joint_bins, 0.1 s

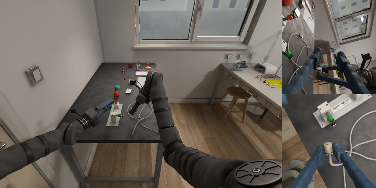R joints 37 14 14 91 150 146 -95, 629 -350 925, 37 29 -88, 55 -83 -5, 16. L joints 77 7 -105 66 -95 -20 73, 678 -229 994, 44 -90 -5, -38 -24 89, 34. Camera 94 -49 1447, 70 -46 -55, -55 -83 0

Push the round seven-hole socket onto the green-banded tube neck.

125 125 125 132 123 117 128 1 134 130 122 126 123 123 144 71
